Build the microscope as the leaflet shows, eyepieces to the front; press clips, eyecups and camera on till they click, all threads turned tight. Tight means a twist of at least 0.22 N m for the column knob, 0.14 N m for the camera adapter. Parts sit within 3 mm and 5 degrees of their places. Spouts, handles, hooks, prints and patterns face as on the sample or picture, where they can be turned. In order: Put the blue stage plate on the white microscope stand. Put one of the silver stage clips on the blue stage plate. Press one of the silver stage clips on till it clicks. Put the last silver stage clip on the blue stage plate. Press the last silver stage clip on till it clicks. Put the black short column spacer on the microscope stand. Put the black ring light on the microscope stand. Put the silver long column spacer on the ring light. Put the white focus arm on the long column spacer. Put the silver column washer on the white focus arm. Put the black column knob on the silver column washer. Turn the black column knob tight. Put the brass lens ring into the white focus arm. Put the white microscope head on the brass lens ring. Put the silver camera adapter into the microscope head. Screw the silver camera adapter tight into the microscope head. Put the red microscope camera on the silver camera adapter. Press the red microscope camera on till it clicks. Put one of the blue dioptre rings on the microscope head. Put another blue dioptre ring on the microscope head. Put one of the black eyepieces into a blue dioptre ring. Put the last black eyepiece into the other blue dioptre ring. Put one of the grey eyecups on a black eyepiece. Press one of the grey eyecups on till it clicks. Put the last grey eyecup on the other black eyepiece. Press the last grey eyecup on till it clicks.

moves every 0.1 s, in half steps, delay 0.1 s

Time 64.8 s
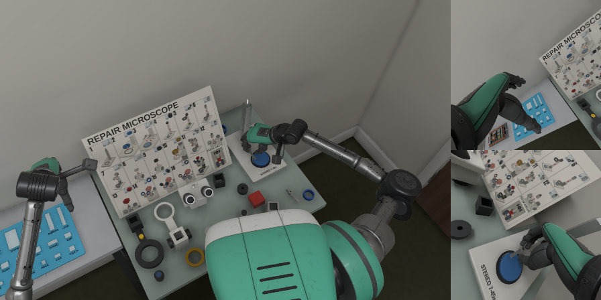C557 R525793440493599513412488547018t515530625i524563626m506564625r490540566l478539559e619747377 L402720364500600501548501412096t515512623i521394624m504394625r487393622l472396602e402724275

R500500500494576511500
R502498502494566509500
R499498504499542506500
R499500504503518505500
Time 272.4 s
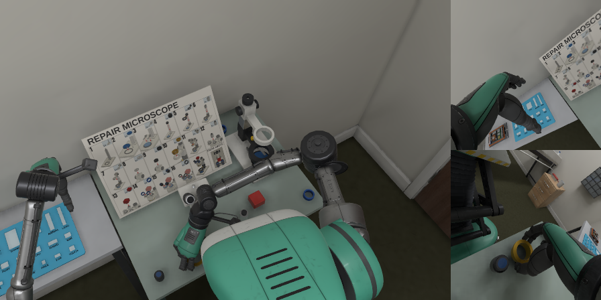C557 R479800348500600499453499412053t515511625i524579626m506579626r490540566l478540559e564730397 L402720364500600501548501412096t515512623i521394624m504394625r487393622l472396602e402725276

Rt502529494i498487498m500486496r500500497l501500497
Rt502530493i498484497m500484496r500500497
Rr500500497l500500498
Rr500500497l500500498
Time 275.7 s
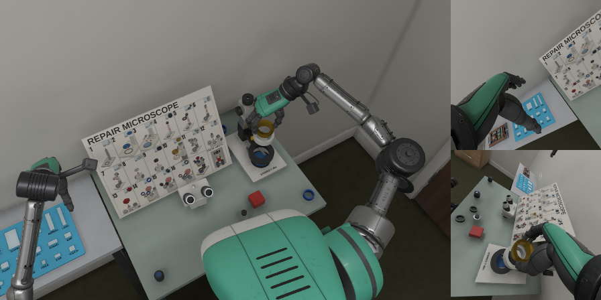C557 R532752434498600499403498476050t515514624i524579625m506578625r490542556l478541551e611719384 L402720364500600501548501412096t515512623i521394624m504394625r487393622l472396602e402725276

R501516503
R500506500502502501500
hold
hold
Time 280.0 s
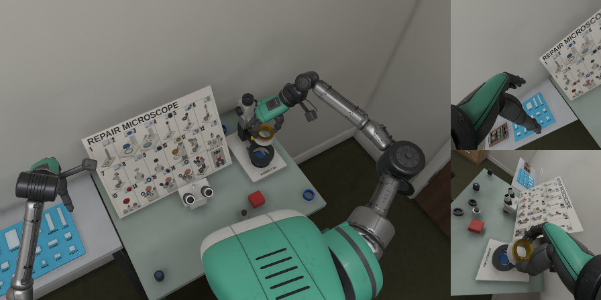C557 R532760435498600501403499477049t515514624i524579625m506579625r490542556l478541551e613722384 L402721364500600501548501412096t515512623i521394624m504394625r487393622l472396602e402725276

hold
R504502501
R500502500
hold
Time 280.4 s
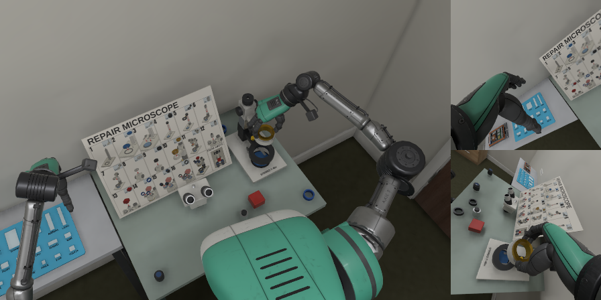C557 R533760436498600501403499477049t516515624i524579626m506579625r490542556l478541551e613722384 L402720364500600501548501412096t515512623i521394624m504394625r487393622l472396602e402725276

R498502499
hold
hold
hold
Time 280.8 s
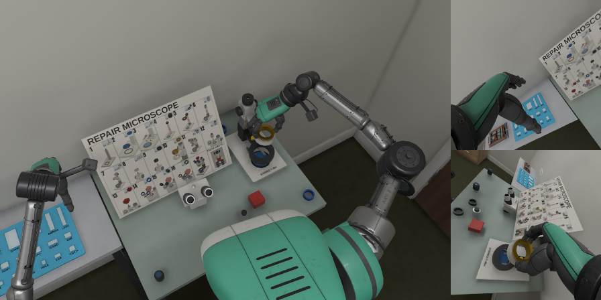C557 R533760436498600501403499477049t516514624i524579626m506578625r490542556l478541551e613722384 L402720364500600501548501412096t515512623i521394624m504394625r487393622l472396602e402725276

Rt500515498i499492499m500492498
Rt500501500i500500501m500500501
Rt500499500i500501500m500501500
Rt500499500i500502500m500502500
Rt500499500i500502500m500503500
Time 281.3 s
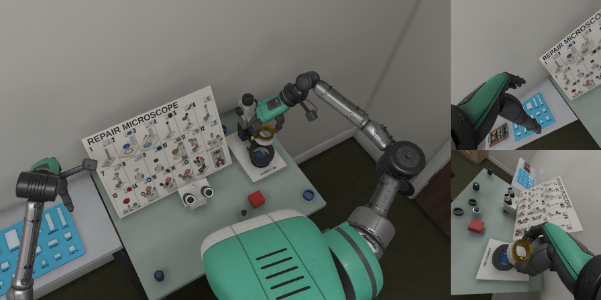C557 R533760436498600501403499477053t516512625i524580626m506579625r490542556l478541551e613722384 L402720364500600501548501412096t515512623i521394624m504394625r487393622l472396602e402725276

Rt500498500i500503500m500503500
Rt500492500i500507500m500510501r500500503l500500502
Rt499494499m501512500r500499504l500499503
Rt499496499r500497504l501498506
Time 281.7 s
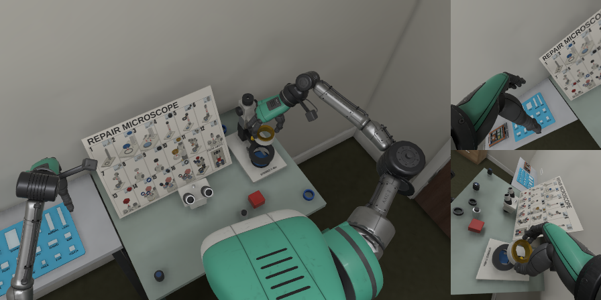C557 R533760436498600501403499477059t516509625i524584626m506582625r490542557l478541551e613722384 L402720364500600501548501412096t515512623i521394624m504394625r487393622l472396602e402725276

Rt499500500m501501500r500498505
Rm500497500r500500504l500500503
Rr500500504l500500502
Rr500500502l500500502
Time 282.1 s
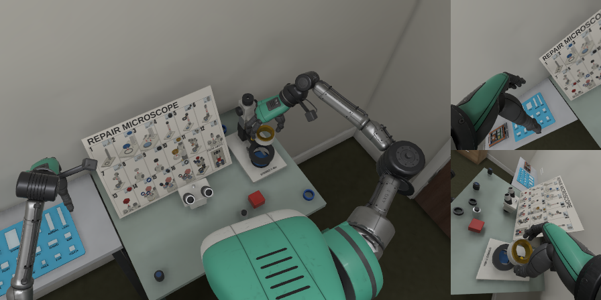C557 R533760436499600501403499477069t515505624i524588626m507591625r490540562l479539557e613722384 L402720364500600501548501412096t515512623i521394624m504394625r487393622l472396602e402725276

Rr500500502l501499502
hold
R501496498t500499500i499501499r500500501
R501492498
R500482500t500497500i500503500m500503500
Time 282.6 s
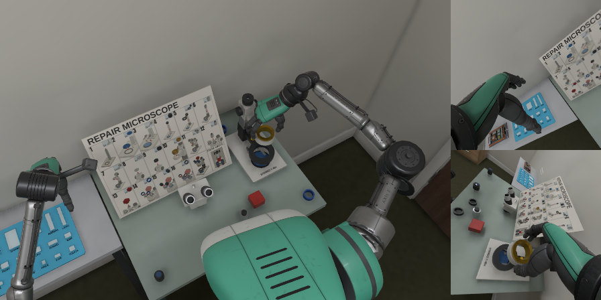C557 R533760435499600501403499477068t515505624i524588625m506588625r490540566l479539559e613722384 L402720364500600501548501412096t515512623i521394624m504394625r487393622l472396602e402725276

R498468499i500503500
R490466492500508500500
R476480479500518500500
R462496470500528500500e513492492
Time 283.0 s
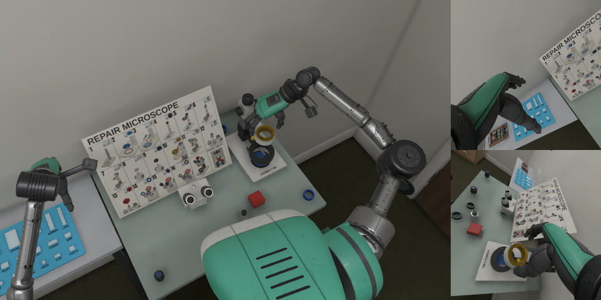C557 R531754434499600501402499481073t515503624i524591625m506591625r490540566l479539559e612721384 L402720364500600501548501412096t515512623i521394624m504394625r487393622l472396602e402725276

R453504465500534500500
R452508462500536500500
R450510461500536500500
R450508461499538502500
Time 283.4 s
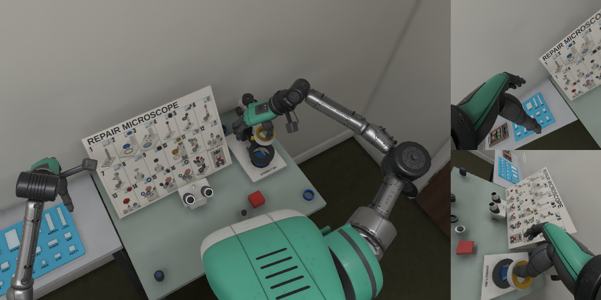C557 R521755427500600501400500505073t515503624i524591625m506591625r490540566l479539559e615719382 L402720364500600501548501412096t515512623i521394624m504394625r487393622l472396602e402725276

R448508461499538502500
R448510461500538500500
R448510461498538499500e480480510
R448508461499538502500e473474512
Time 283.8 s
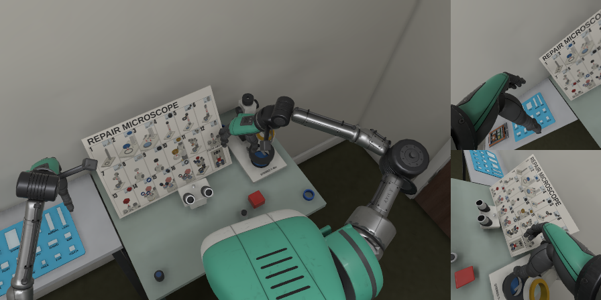C557 R510757419500600501406500533073t515503624i524591625m506591625r490540566l479539559e613718383 L402720364500600501548501412096t515512623i521394624m504394625r487393622l472396602e402725276

R450508461499538502500
R451510460500538500500
R448508461500538500500
R448508461500538500500
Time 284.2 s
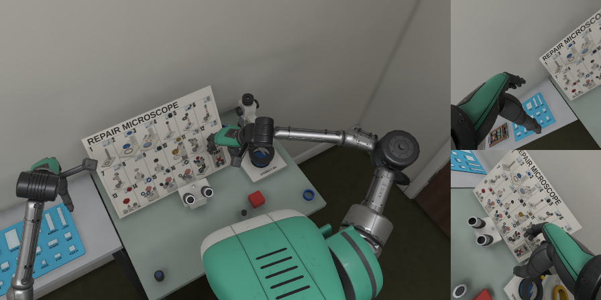C557 R499759410500600501418499557073t515503624i524591625m506591625r490540566l479539559e606713386 L402720364500600501548501412096t515512623i521394624m504394625r487393622l472396602e402725276

R448510461497538501500
R448510461497538501500e425468516
R450510461500538500500e418466512
R451506464500536500500e417470507
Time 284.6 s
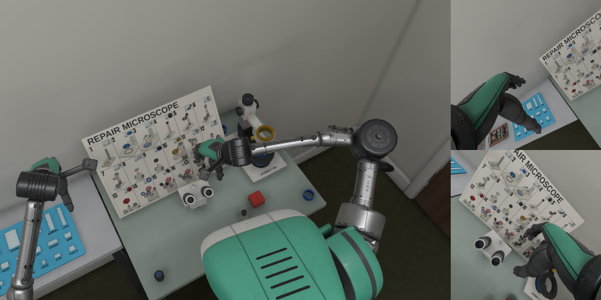C557 R488761402500600500437500578073t515503624i524591625m506591625r490540566l479539559e592707391 L402720364500600501548501412096t515512623i521394624m504394625r487393622l472396602e402725276

R455508465500532500500
R463514472500526500500
R477528481500518500500
R489528490500510500500
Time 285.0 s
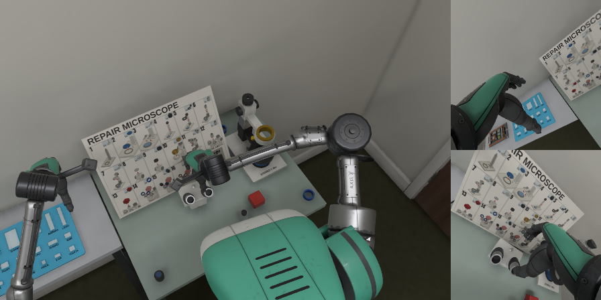C557 R479764395500600500455500589073t515503624i524591625m506591625r490540566l479539559e575702392 L402720364500600501548501412096t515512623i521394624m504394625r487393622l472396602e402725276

R497518497
R501510498
hold
hold
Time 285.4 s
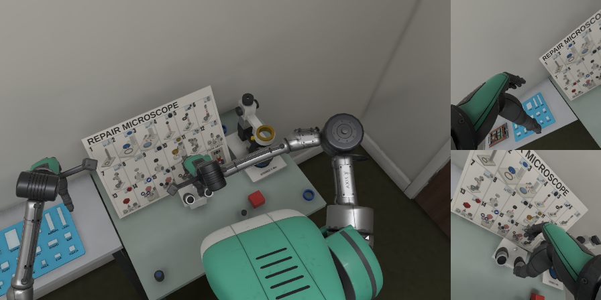C557 R478768395500600500458500591073t515503624i524591625m506591625r490540566l479539559e571703392 L402720364500600501548501412096t515512623i521394624m504394625r487393622l472396602e402725276

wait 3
R500502500
R500508500
R500518500
R500526500
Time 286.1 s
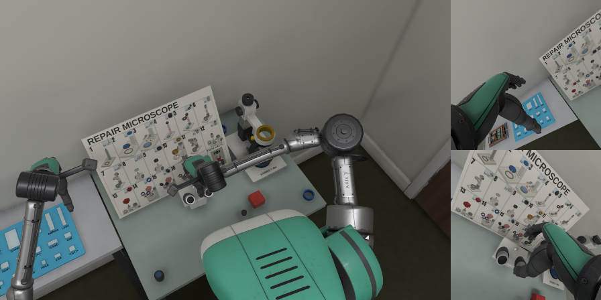C557 R478769395500600500458500591073t515503624i524591625m506591625r490540566l479539559e571704392 L402720364500600501548501412096t515512623i521394624m504394625r487393622l472396602e402725276

R498532499e492510504
R498538499e489508502
R500540500
R502538501
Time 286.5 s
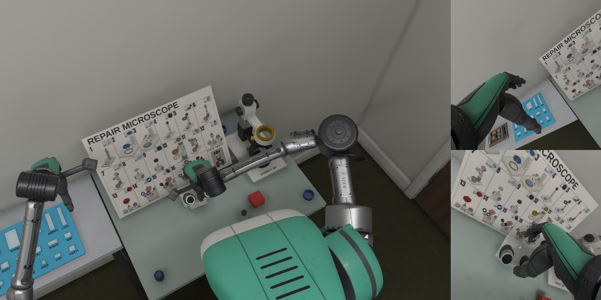C557 R478777395500600500458500591073t515503624i524591625m506591625r490540566l479539559e569706393 L402720364500600501548501412096t515512623i521394624m504394625r487393622l472396602e402725276

R502534501
R500526500
R500516500
R500508500
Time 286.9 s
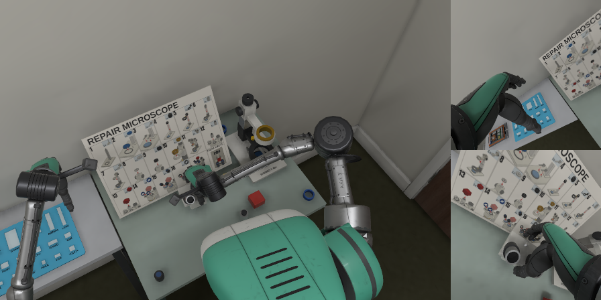C557 R478783395500600500458500591073t515503624i524591625m506591625r490540566l479539559e568709394 L402720364500600501548501412096t515512623i521394624m504394625r487393622l472396602e402725276

R500504500
hold
hold
Rt500503500i500497500m500497500
Rt500505500i500494500m500495500
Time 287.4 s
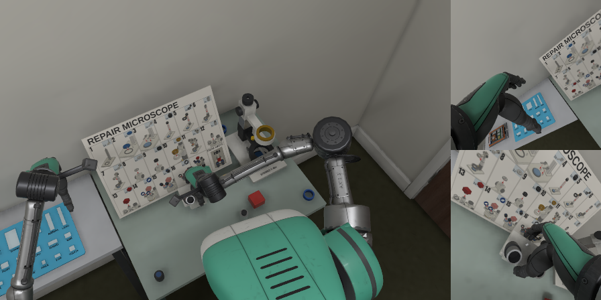C557 R478785395500600500458500591073t515503624i524591625m506591625r490540566l479539559e568710394 L402720364500600501548501412096t515512623i521394624m504394625r487393622l472396602e402725276

Rm500495500
Rt500505500i500494500m500495500
Rt500504500i500495500m500495500
Rt500501500i500499500m500499500
R501498498t501513499i500494500m500495499r500500499l500500499
Rt502525497i499489499m500489498r500500497l500500497
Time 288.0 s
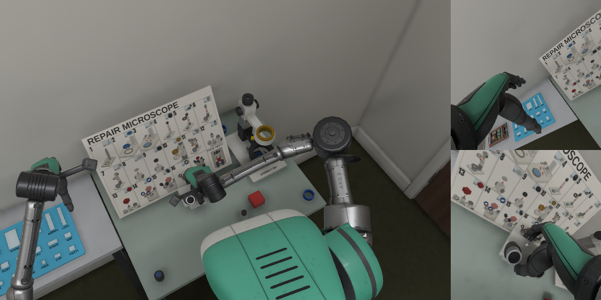C557 R478784395500600500458500591064t515507624i524585625m506585625r490540566l479539559e568710394 L402720364500600501548501412096t515512623i521394624m504394625r487393622l472396602e402725276

Rt502533495i499484499m500485497
Ri499484499r500500497
Rt502533494i499481498m499483497r500500497l501501498
Rl501501498
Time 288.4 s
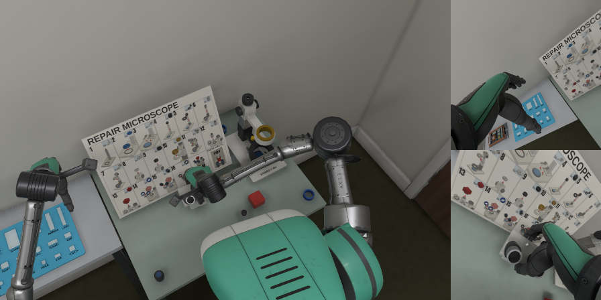C557 R478784395500600500458500591060t515509624i524585625m507585625r490540562l479539556e568710394 L402720364500600501548501412096t515512623i521394624m504394625r487393622l472396602e402725276

Rr500500497l501501498
Rr500500497l500500498
R500494500
R500490500r500501498l500500498
R500478500
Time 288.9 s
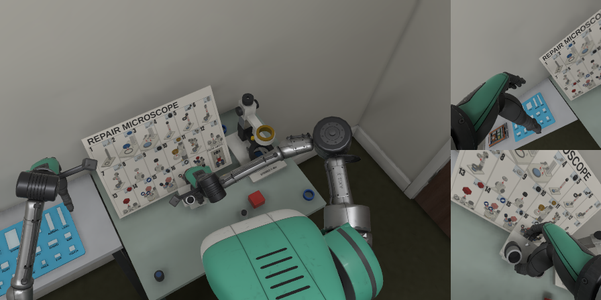C557 R478784395500600500458500591060t515509624i524584625m506584625r490540559l479540553e568710394 L402720364500600501548501412096t515512623i521394624m504394625r487393622l472396602e402725276

R504464501
R514448509t503534493i498482498r499501499l500501499e528474493
R528436518500498500500
R541426529
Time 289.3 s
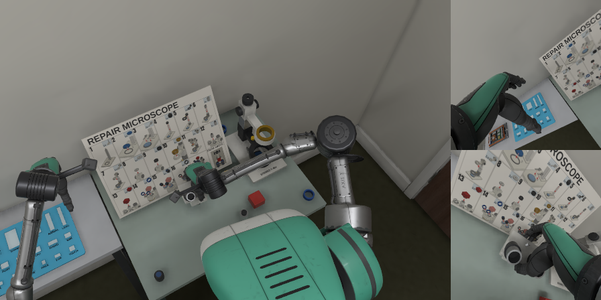C557 R478780395500600500458500591060t515509625i524584625m506584625r490541558l479540552e570707394 L402721364500600501548501412096t515512623i521394624m504394625r487393622l472396602e402725276

R550424534500498500500r500501499l500501499
R555420538500496500500
R556418539e575486479
R558418541500496500500e567490477
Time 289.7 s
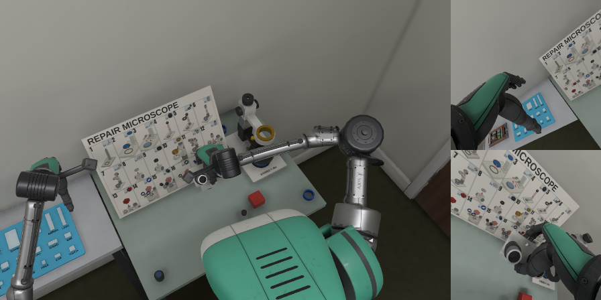C557 R489763403500600500456500590060t515509625i523584625m506584625r490542556l478542551e585704391 L402721364500600501548501412096t515512623i521394624m504394625r487393622l472396602e402725276

R560420542e565496476
R565424546500498500500e563504477
R568430549501496498500e561508477
R573442553t501533493r500501500e557514477
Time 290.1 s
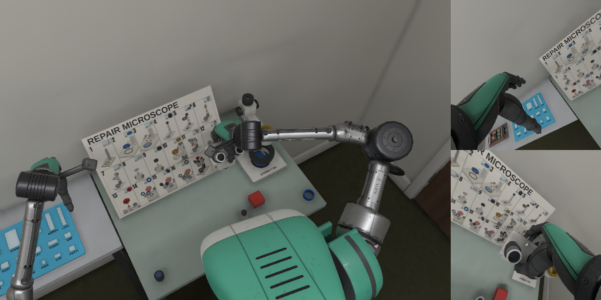C557 R502746412500600500454500589060t515509625i523584625m506584625r490542556l478542551e600703386 L402720364500600501548501412096t515512623i521394624m504394625r487393622l472396602e402725276

R577450554500498500500e552520478
R578456557500496500500e550522477
R578464557e543522479
R575474553500498500500e536520481
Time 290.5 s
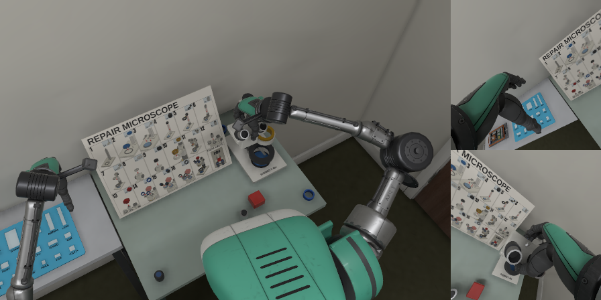C557 R518736424500600500451500587060t515509624i523584625m506584625r490543556l478542551e611707381 L402720364500600501548501412096t515512623i521394624m504394625r487393622l472396602e402725276

R567482546500498500500
R546502531
R526520517
R508520507
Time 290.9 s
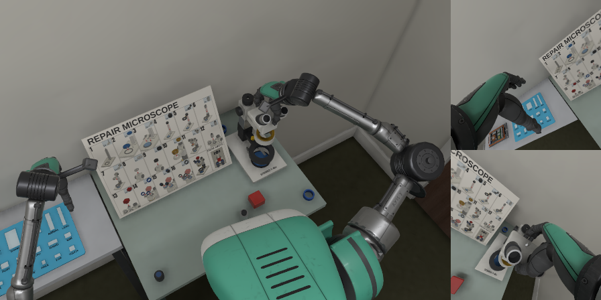C557 R532734434500600500450500587060t514509624i523584625m506584625r490543556l478542551e618712378 L402720364500600501548501412096t515512623i521394624m504394625r487393622l472396602e402725276

R502512501
hold
hold
hold
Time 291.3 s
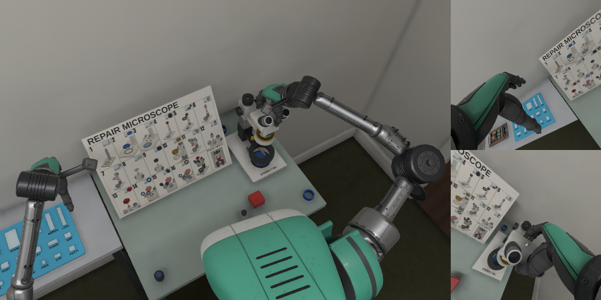C557 R533737435500600500450500587060t514509624i523584625m506584625r490543556l478542551e619714377 L402721364500600501548501412096t515512623i521394624m504394625r487393622l472396602e402725276

hold
hold
R499498497
R499500497503498499500
R499502497
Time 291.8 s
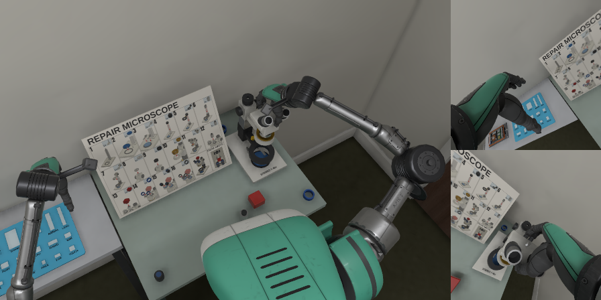C557 R533737435500600500450500587060t514509624i523584625m506584625r490543556l478542551e619714377 L402720364500600501548501412096t515512623i521394624m504394625r487393622l472396602e402725276

R499504497
R501508498
R501508498
R501508498
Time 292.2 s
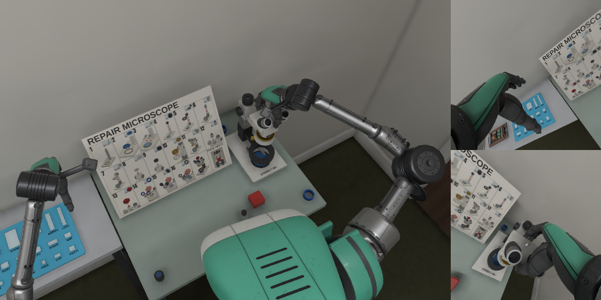C557 R533739435501600501449499586060t514509624i523584625m506584625r490543556l478542551e619714377 L402720364500600501548501412096t515512623i521394624m504394625r487393622l472396602e402725276

R501506498
R501506498
R501506498
R501508498
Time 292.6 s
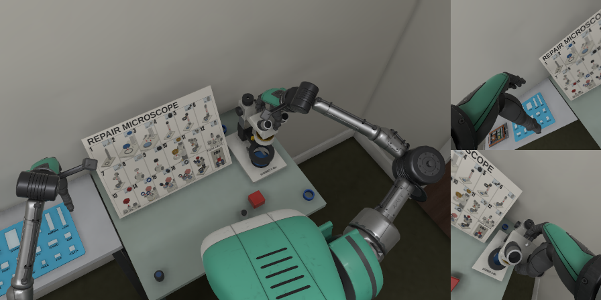C557 R533742435501600501450499586060t514509624i523584625m506584625r490543556l478542551e620715377 L402720364500600501548501412096t515512623i521394624m504394625r487393622l472396602e402725276

R499506497
R498504499
R500500500
hold
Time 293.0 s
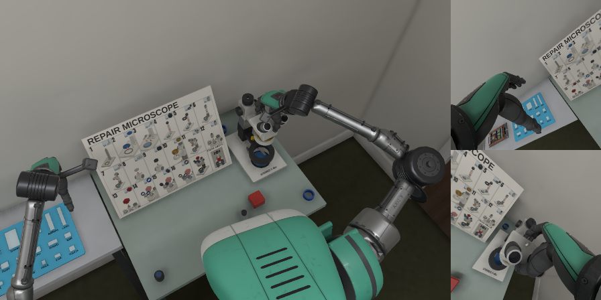C557 R533744435501600501449499586060t514509624i523584625m506584625r490543556l478542551e620716377 L402720364500600501548501412096t515512623i521394624m504394625r487393622l472396602e402725276

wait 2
R501498498t501519498i499490499m500490498
Rt500502500i500499500m500499500
Rt500499500i500501500m500501500
Rt500499500i500502500m500502500
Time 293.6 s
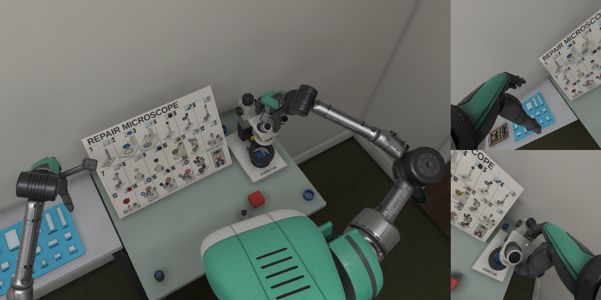C557 R533744435501600501449499586062t514508624i523585625m506585625r490543556l478542551e620716377 L402720364500600501548501412096t515512623i521394624m504394625r487393622l472396602e402725276

Rt500499500i500502500m500502500
Rt500498500i500503500m500503500
Rt500492500i500507500m500507500r500499502l500499501
Rt501494500i500505500m500505500r500500504l501498505
Rt501497500i500502500m500502500r500499504l500499504
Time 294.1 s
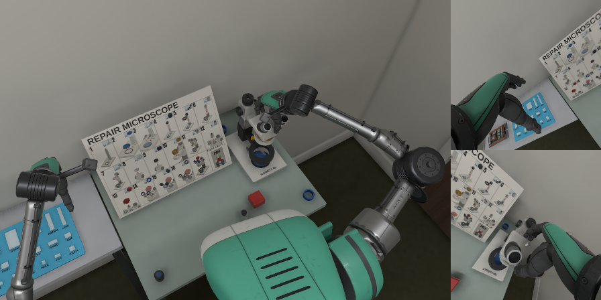C557 R533744435501600501449499586074t514502624i523591625m506591626r490542557l478541551e620716377 L402721364500600501548501412096t515512623i521394624m504394625r487393622l472396602e402725276

Rt501501500r500497504l500499503
Rr500498504l501498503
Rt500501500r500499505l501498503
hold
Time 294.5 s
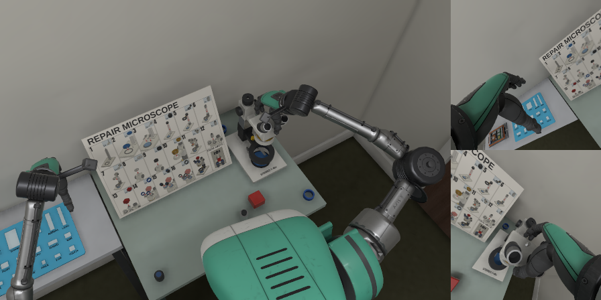C557 R533744435501600501449499586075t515501624i523592625m506592625r490540562l478539556e620716377 L402720364500600501548501412096t515512623i521394624m504394625r487393622l472396602e402725276

Rr500500502l500500502
Rr500500501
R501498498
R501494498l500501501
R501484498
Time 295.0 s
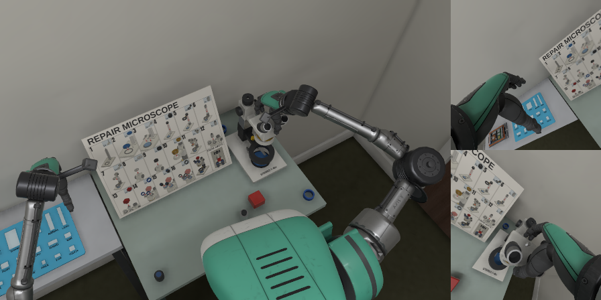C557 R533744435501600501449499586075t515502624i523592625m506592626r490540566l479538559e620716377 L402720364500600501548501412096t515512623i521394624m504394625r487393622l472396602e402725276

R500474500
R500462500t500503500i500499500m500499500
R499448497t500513500i500494500m500494499r500500499l501500499
R496448486500494500500t500504500i500496500m500496500r500500501l501500500
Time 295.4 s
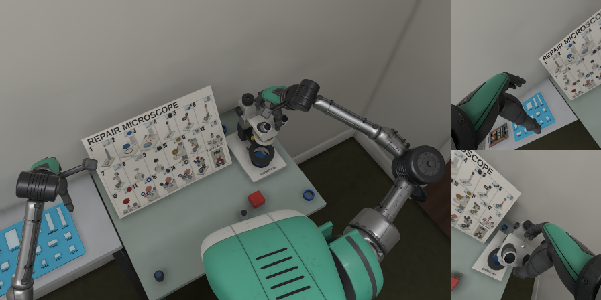C557 R533739435501600501449499586074t515502624i523591625m506591626r490540566l478539560e619715377 L402720364500600501548501412096t515512623i521394624m504394625r487393622l472396602e402725276

R491466465500482500500t500503500i500498500m500498500r500500501e505490493
R485488446500474500500t500510500i500493500m500494500r500500498l500500499e512500489
R481508434500468500500t500502500i500496500m500496500r499500500l499500500e517508487
R478522429499464502500t500506500i500496500m500496500r500500499l500500499
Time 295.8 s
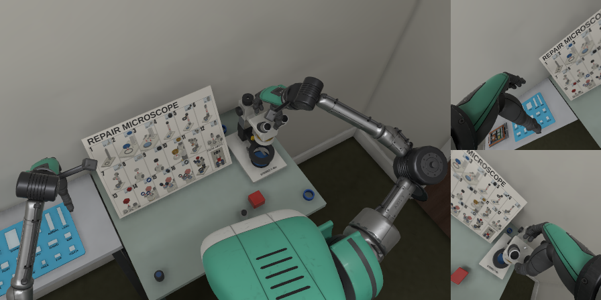C557 R531732426500600502438499578056t515513625i523584625m506585625r490540565l479539559e620713377 L402720364500600501548501412096t515512623i521394624m504394625r487393622l472396602e402725276

R479526427497462501500t500499500r500500501l500500501
R478526429498462499500t500503500i500495500m500495500
R478528429498464499500
R479530431500464500500t500504500i500495500m500495500
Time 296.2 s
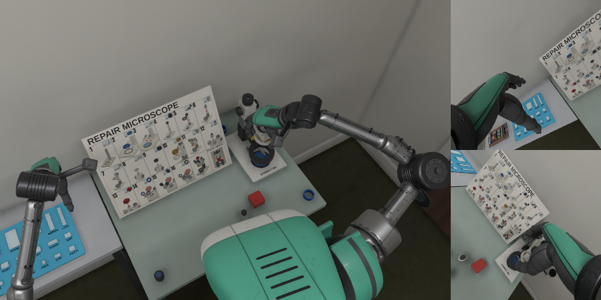C557 R526738411500600502419499558051t515515625i523580625m506581625r490540566l479539559e623716374 L402720364500600501548501412096t515512623i521394624m504394625r487393622l472396602e402725276

R481534434499464502500t500504500i500495500m500495500
R482540441497464501500t500507499m500497499r500500499l500500499
R486548449498462499500t499500500i500499500m500499500r500500501l501500500
R488556456498462499500t500501500i500499500m500499500r500500501
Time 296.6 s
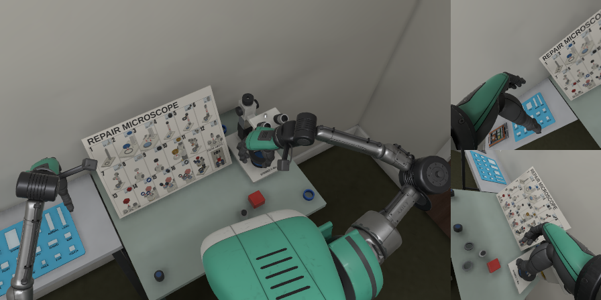C557 R522746397500600501406499535039t515521624i523575625m506575625r490540566l478539559e625719373 L402720364500600501548501412096t515512623i521394624m504394625r487393622l472396602e402725276

R488562462497464501500t501512498i500493499m500493499r500500499l500500499
R490566469499464502500t500501500i500498500m500499500r500500499l500500501
R491572471500464500500t500504500i500497500m500498500l499500500
R493574472500464500500t499495501i500501500r500500501l500500501
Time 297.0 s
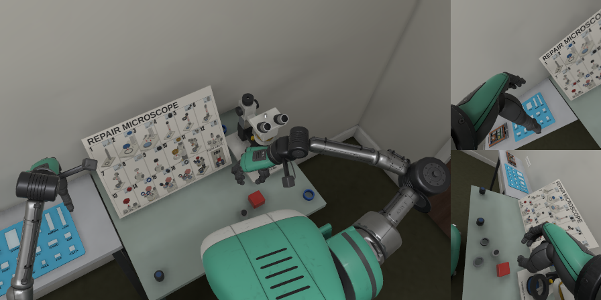C557 R519759390500600501400500508031t515525624i523571625m506572625r490540565l479539559e625722373 L402720364500600501548501412096t515512623i521394624m504394625r487393622l472396602e402725276

R492574474500464500500e492506512
R493572477500464500500e487502513
R493568478499468502500e487502514
R494560481499474502500
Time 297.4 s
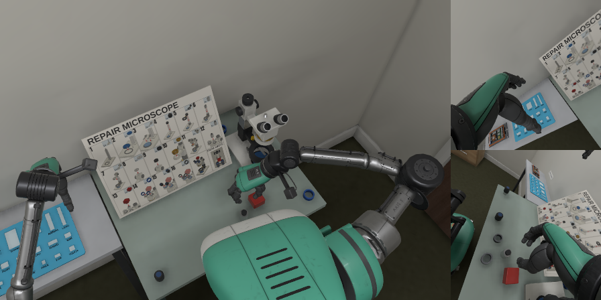C557 R518775384500600501402500481035t515522624i523571625m506572625r490540566l478539560e624724375 L402720364500600501548501412096t515512623i521394624m504394625r487393622l472396602e402725276

R498552489500484500500
R499538496
R501524498500498500500
R500510500
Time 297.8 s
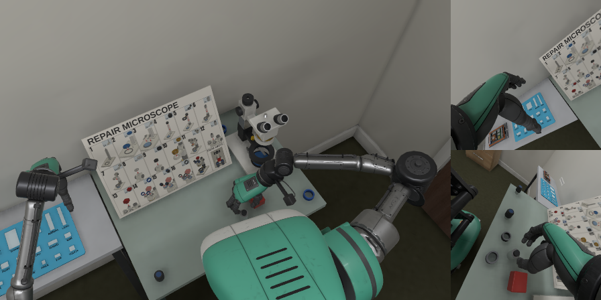C557 R517786382500600500404500471035t515522624i523572625m506572625r490540566l478539560e621725378 L402720364500600501548501412096t515512623i521394624m504394625r487393622l472396602e402725276

R500502500
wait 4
R500504500
R500508500
R500518500
